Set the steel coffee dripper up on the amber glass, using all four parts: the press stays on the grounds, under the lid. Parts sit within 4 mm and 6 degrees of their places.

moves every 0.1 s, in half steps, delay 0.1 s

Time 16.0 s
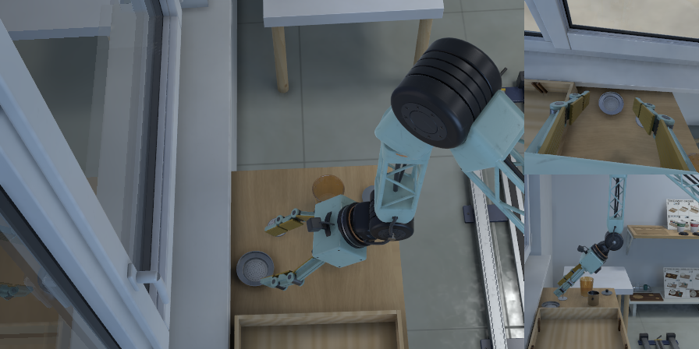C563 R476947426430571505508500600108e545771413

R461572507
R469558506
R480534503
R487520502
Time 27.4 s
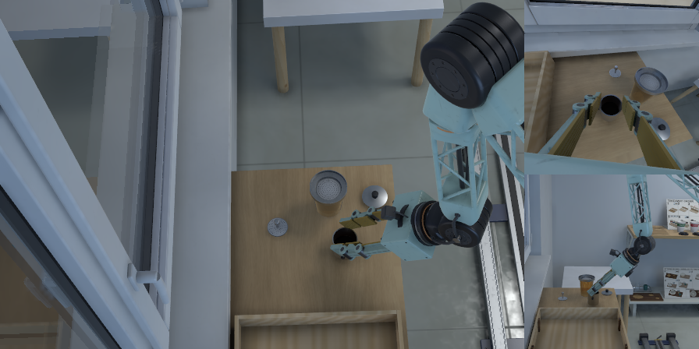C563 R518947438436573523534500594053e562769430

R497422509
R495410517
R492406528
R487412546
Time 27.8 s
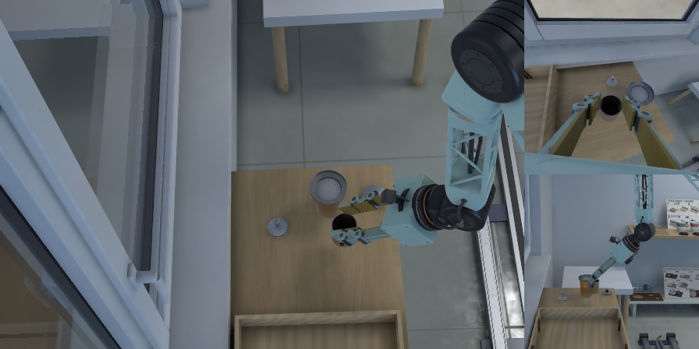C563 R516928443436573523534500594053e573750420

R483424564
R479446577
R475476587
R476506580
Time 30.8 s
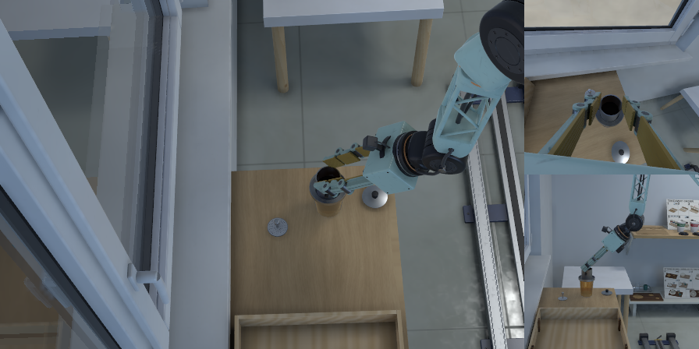C563 R510929467436573523534500594053e579751428

hold
hold
hold
hold
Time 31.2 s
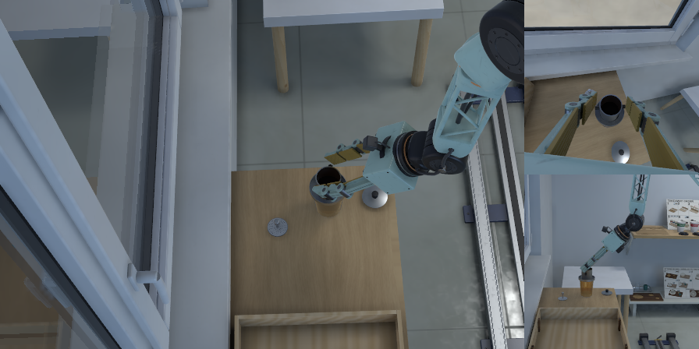C563 R510929467436573523534500594074e579751428

R500478500
R497460497
R480456489500500497500
R457474478498500496500
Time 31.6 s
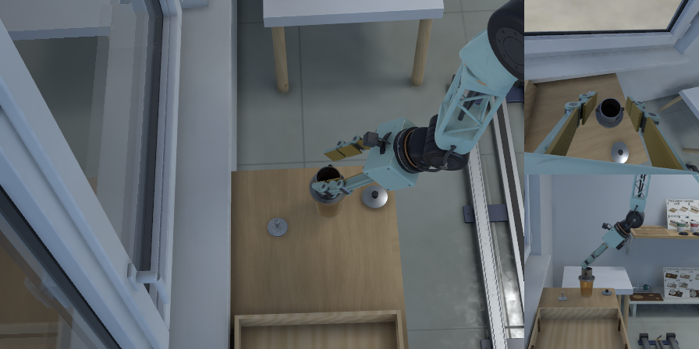C563 R507922465436574523534500594074e581746423

R433494469497500494500
R423512462498500493484
R419534461497500492500
R424550461497500492500
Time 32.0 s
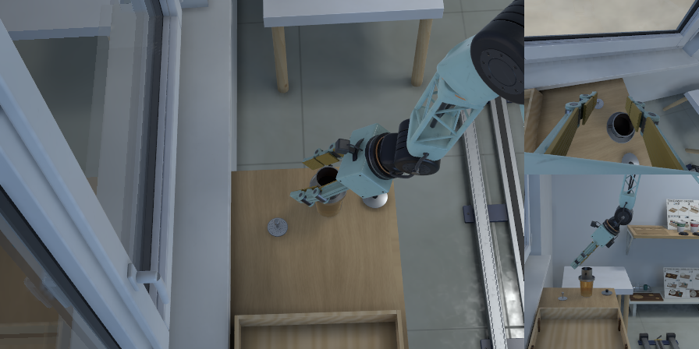C563 R493925458440577521534500594061e570747415

R439562469497500492500
R453572474498500493500
R471568486500500494500
R487556493
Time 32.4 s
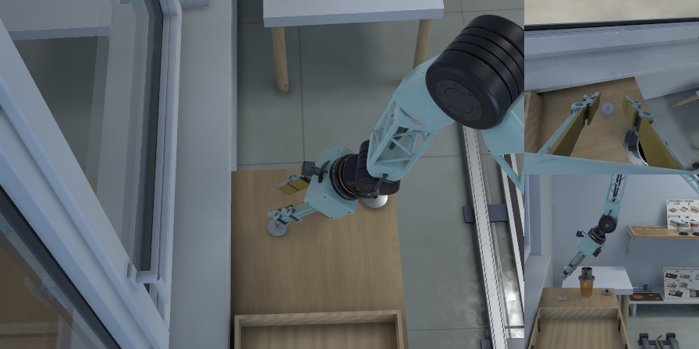C563 R482940453445581520533500594058e557757413

R497534497500500500500
R500518497
R501508499
hold
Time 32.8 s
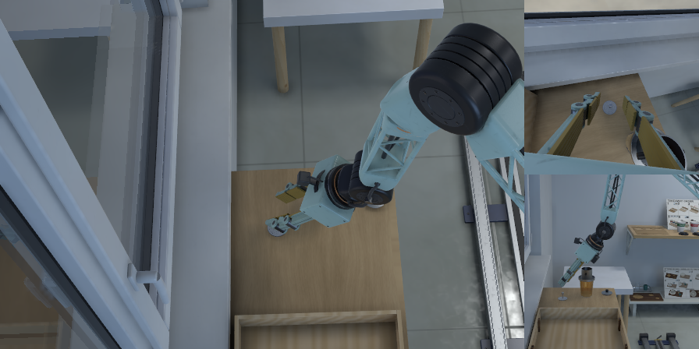C563 R482944452445581520533500594058e554762415

hold
hold
R487504505500500500474
R478512509
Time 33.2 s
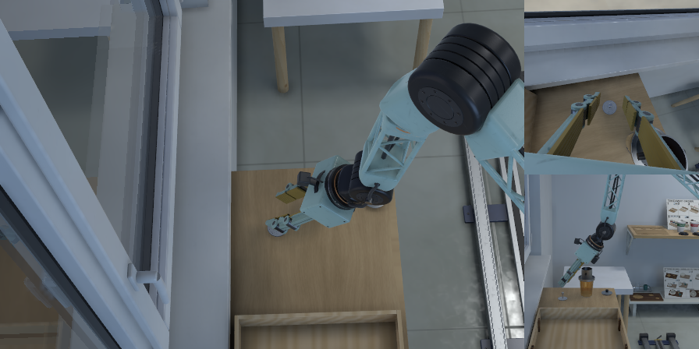C563 R481944453444581520533500594058e554762415

R479532508
R492546503
R500550500
R503540500
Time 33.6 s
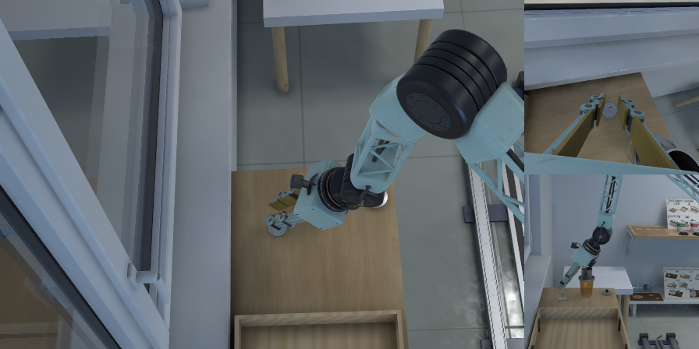C563 R479953454445581519533500594032e550770417

R503526500
R501518499
hold
hold
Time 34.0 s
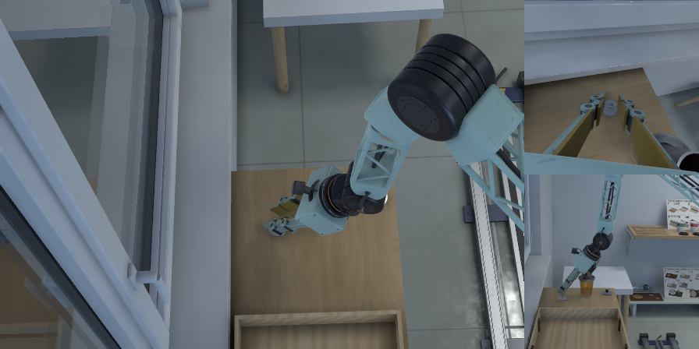C563 R479956454445581520533500594032e548773419

hold
R500500500500500500468
hold
hold
hold
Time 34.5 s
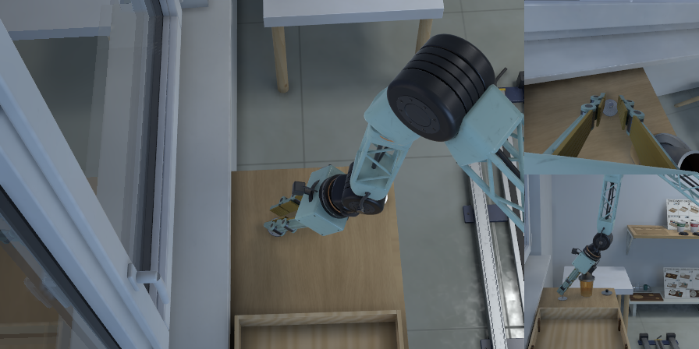C563 R479956454445581520533500594012e548773419

hold
hold
R500488500
R500466500
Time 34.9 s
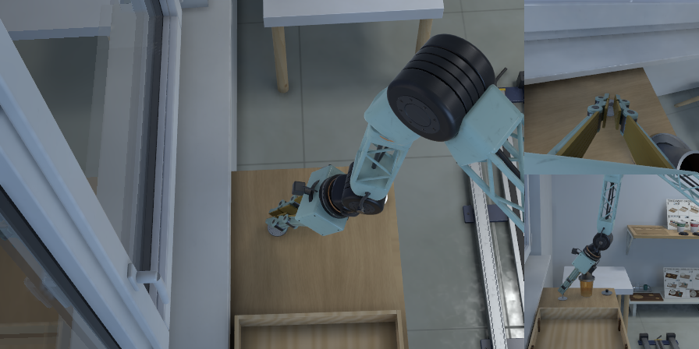C563 R479956454444581520533500594011e548773419

R504436501499502499500
R510410504499504499500
R520398508499504499500
R530394512500504500500
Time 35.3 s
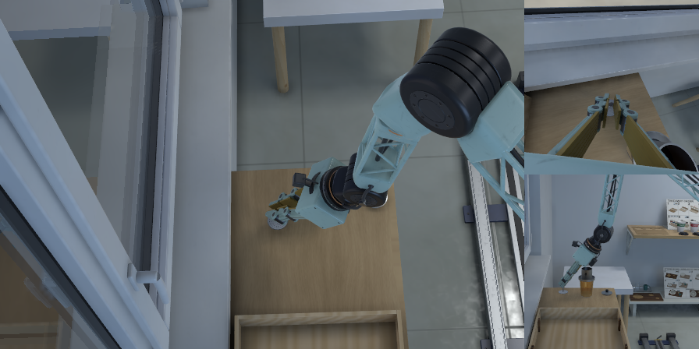C563 R481939454445581521536500593011e556758413

R541402517500504500500
R554410524500506500500
R571426532499506499500
R586444538499504499500
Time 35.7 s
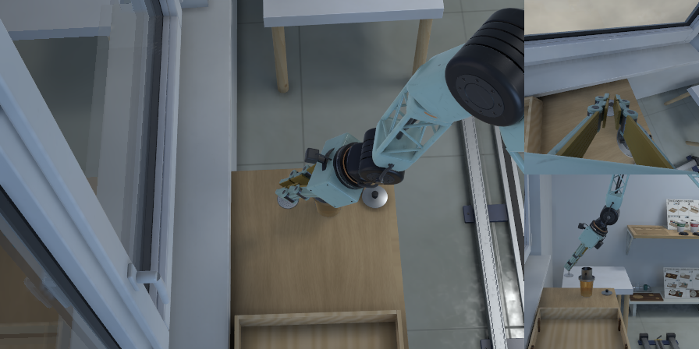C563 R492920459446581523539500592011e571742409

R586470538500504500500
R576494534
R553508526
R531514513500502497500
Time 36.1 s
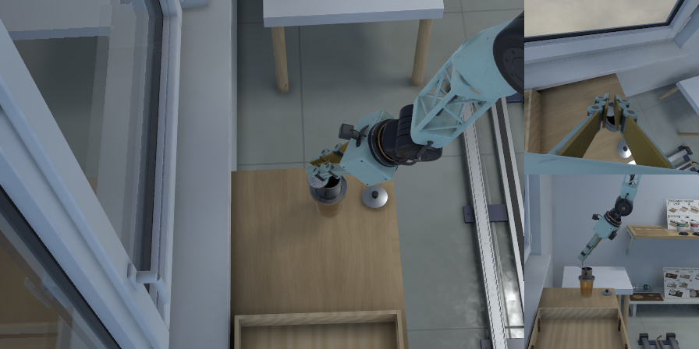C563 R506916465446580524541500591011e582738414

R513510507
hold
hold
hold
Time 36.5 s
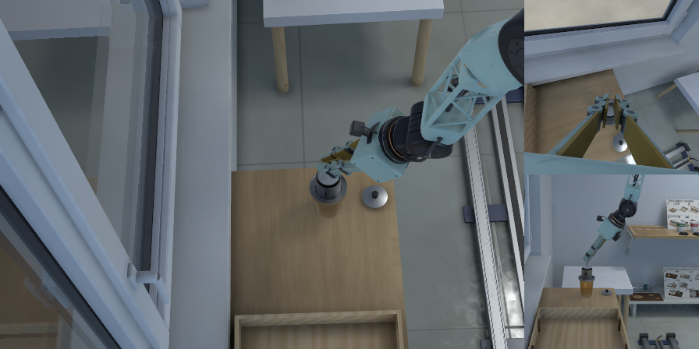C563 R509918467447581524541500591011e582739414

hold
R500502500
R501508499
R500512500
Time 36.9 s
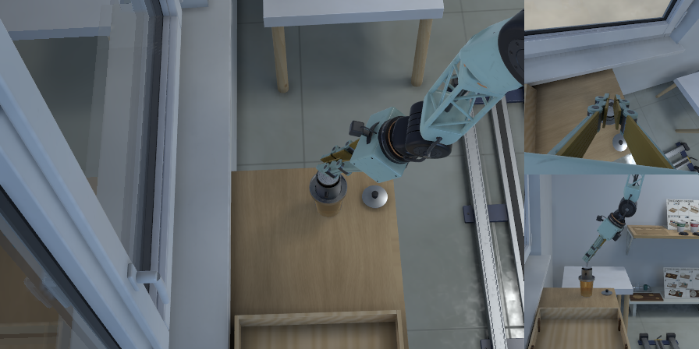C563 R509918467447581524541500591011e582739415

R500512500
R500510500
R500510500
R500510500
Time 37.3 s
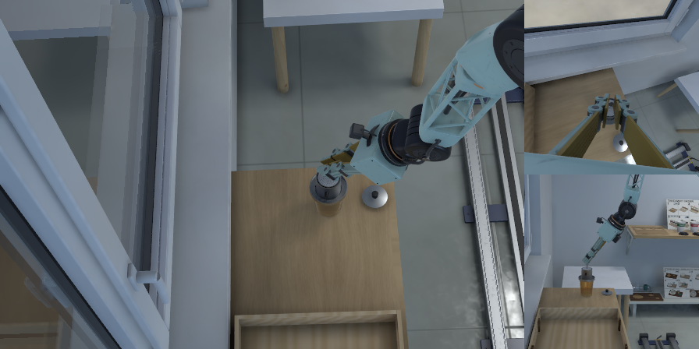C563 R509921467447581525541500591011e580741416

R500512500
R501512499
R500512500
R500510500
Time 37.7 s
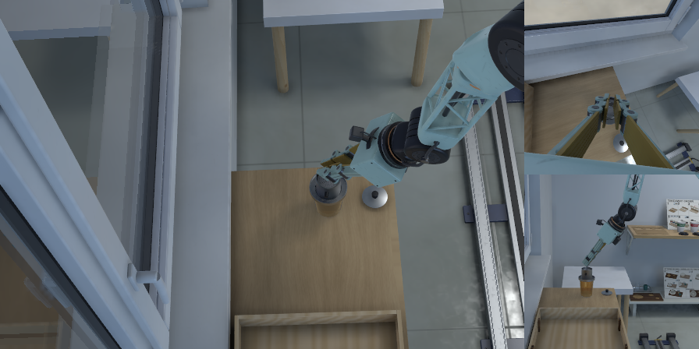C563 R509923467447581524541500591011e579743417

R500510500
R500510500
R500510500
R500512500
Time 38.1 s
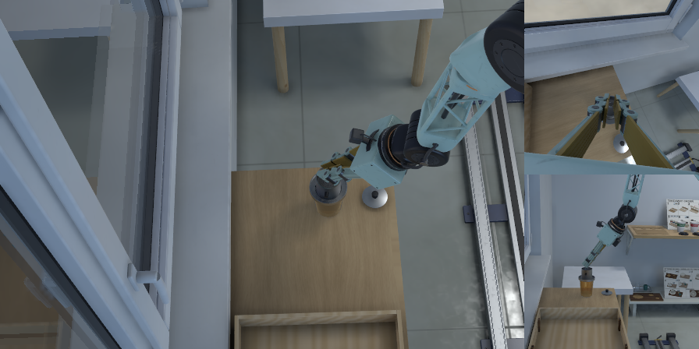C563 R509925467447581524541500591011e578745419

R500512500
R500512500
R500512500
R500510500
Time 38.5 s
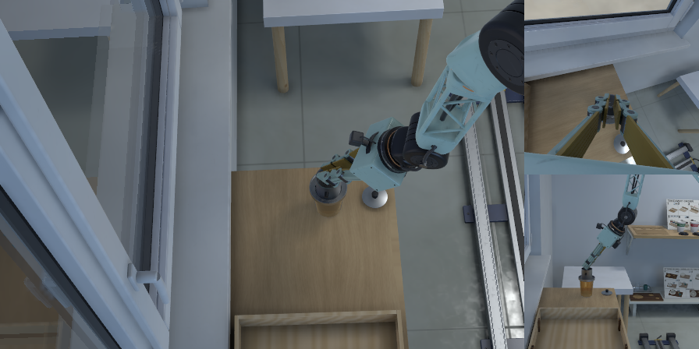C563 R509928467447581524541500591011e577747420

R500510500
R500510500
R500508500
R500504500
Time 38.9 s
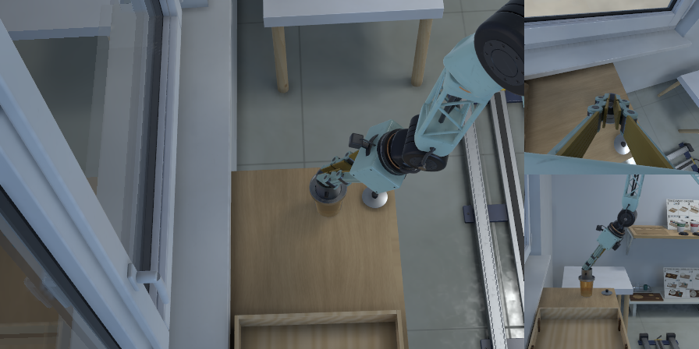C563 R509930467447581525541500591011e576748421

hold
R500502500
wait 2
R500502500500500500510
R500502500500500500506
hold
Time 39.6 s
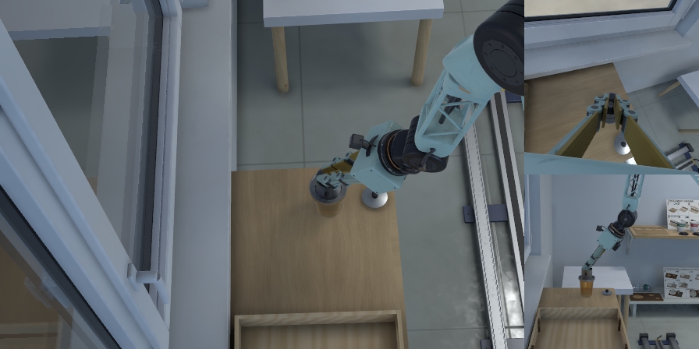C563 R509930467447581525541500591021e576748421

hold
hold
hold
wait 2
R500476500
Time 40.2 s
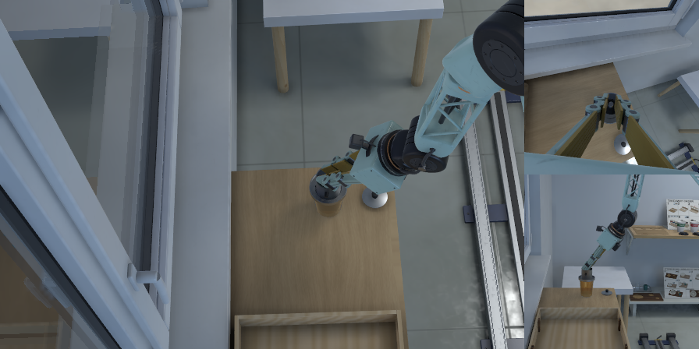C563 R509930467447581525541500591017e576748421

R506456500
R531468499500502503500
R558506500502504504540
R578542503504506510540
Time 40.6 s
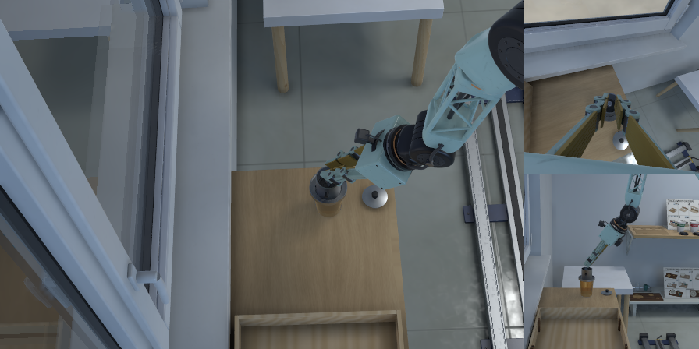C563 R515926467446580526543500590017e581744420

R591560501506506514540
R595574502507508515540
R591576501507508515533
R578568500506506511500
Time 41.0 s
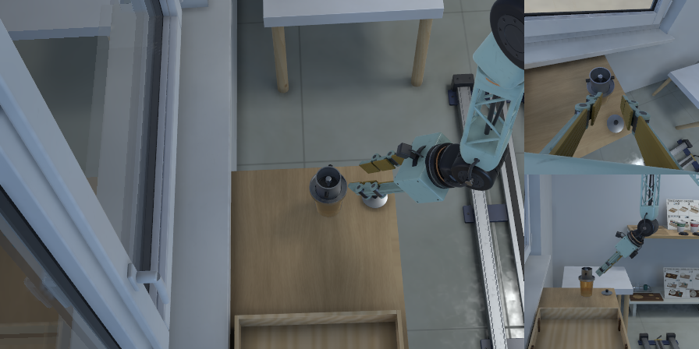C563 R534939467440573533547500588062e585759439

R562558501503506508500
R541538501
R521522501501500501500
R508510500
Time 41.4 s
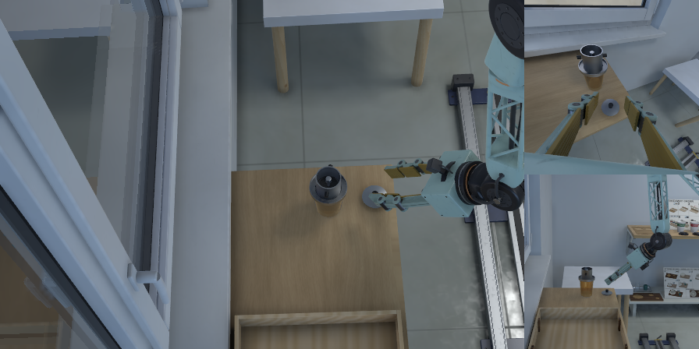C563 R543947467437569535549500587066e588771451

hold
hold
hold
R490520504500502500470
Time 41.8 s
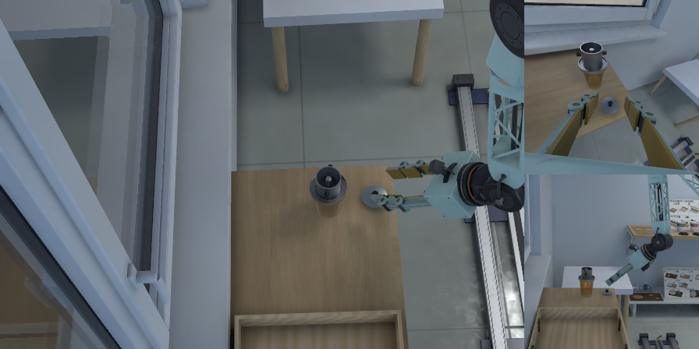C563 R543948467437569535549500587066e588772452

R479540510
R472552515
R475548515
R485536510
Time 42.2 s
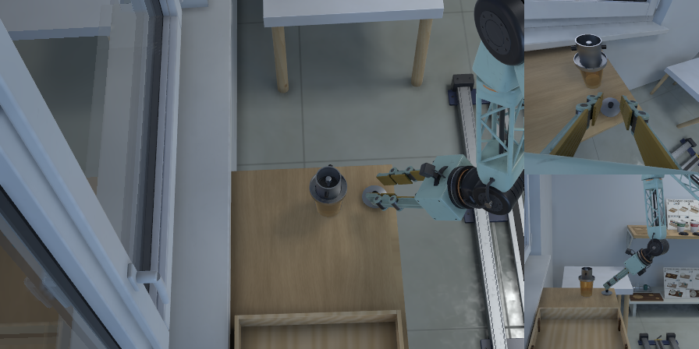C563 R538958470437569535549500587036e583781455

R490522507
hold
R497502500
hold
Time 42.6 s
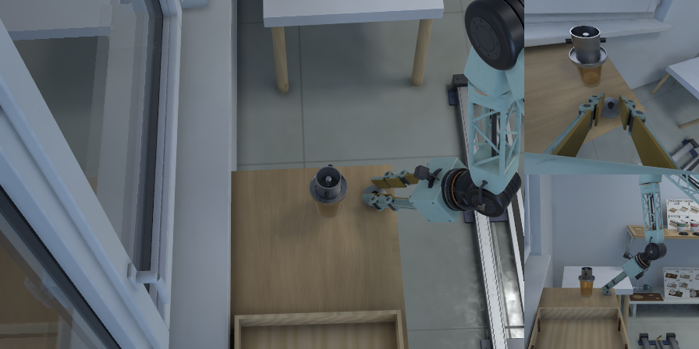C563 R537960471437569536550500587036e581784456

hold
R500500500500500500471
hold
hold
hold
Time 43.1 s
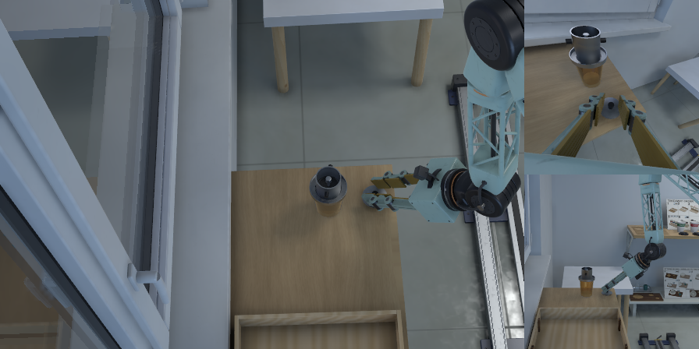C563 R537960471437569536550500587024e581784455

hold
hold
R500496500
R500478500499500499500
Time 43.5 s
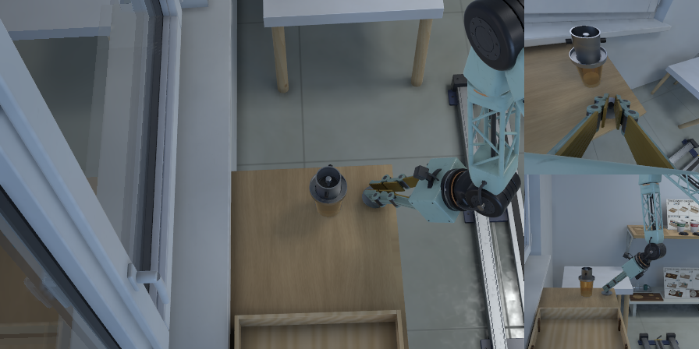C563 R537960471437569536550500587014e581784455

R500456500498498496500
R497432497497498494500
R493414499496496493500
R487402499494496489500
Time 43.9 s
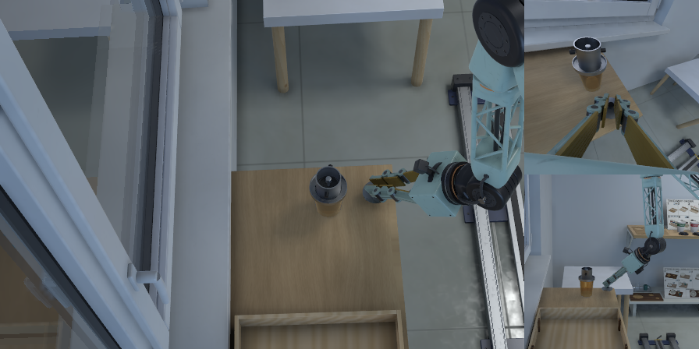C563 R536949470439571534549500587014e585768447

R482400499493494487500
R472402498493496487500
R463404498494496489500
R448410494494494489500
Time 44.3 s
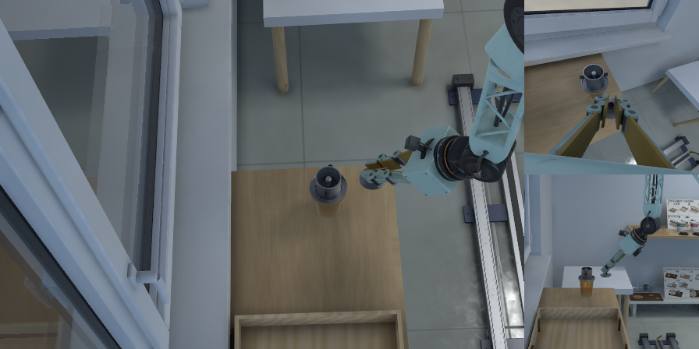C563 R532929470443577529546500589014e590744428

R436422494494494489500
R422448492496496490500
R415474493497496492500
R426502493
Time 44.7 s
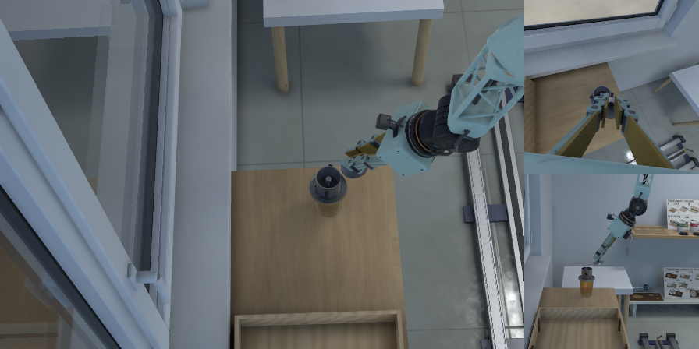C563 R516915468450583524543500590014e587735413

R448518494499498499500
R467520496
R484514499
R496508499
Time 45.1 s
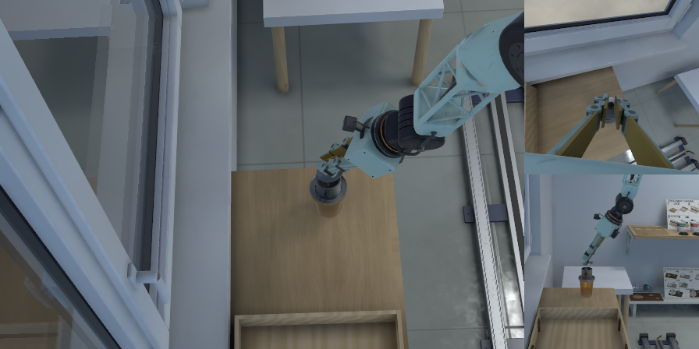C563 R508918467451584523542500591014e581739413

hold
hold
hold
R504506498499500499500
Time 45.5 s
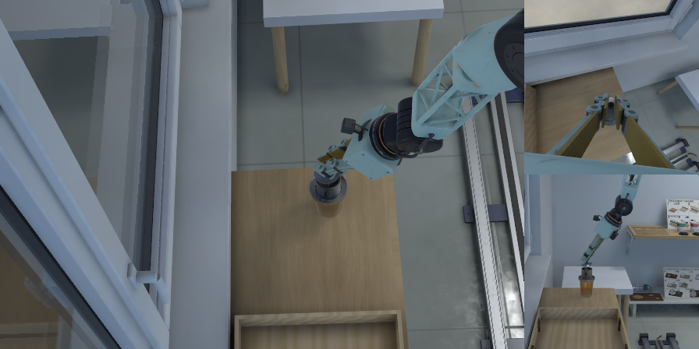C563 R507918467450584523542500591014e581739413

R508512497
R507516498
R503516500
R497512500
